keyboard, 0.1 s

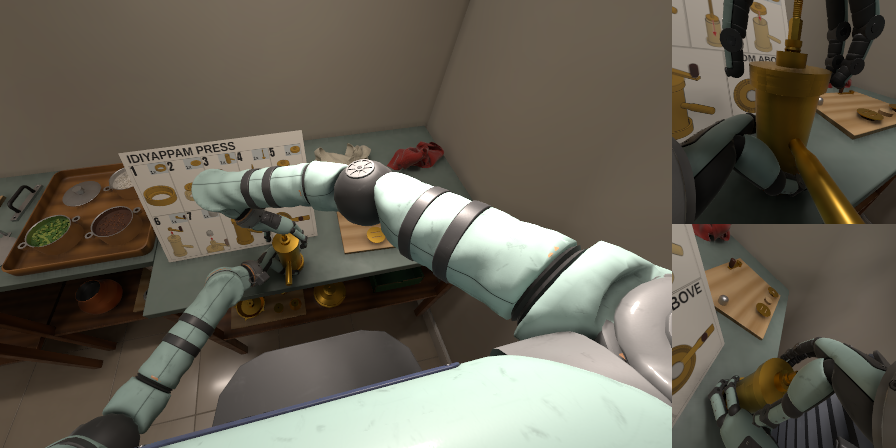R -118 541 318, 0 100 -1, 99 0 -14, 72, tips 12 -3 104, 20 81 106, 6 82 106. L -107 646 314, 77 63 8, 10 1 -99, 53, tips 13 -8 104, 21 -69 105, 6 -78 105. Base. Head -13 54. Camera 663, 1 83 56, 100 -1 0

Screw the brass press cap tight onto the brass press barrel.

R> d1 q12 x1 L> x15
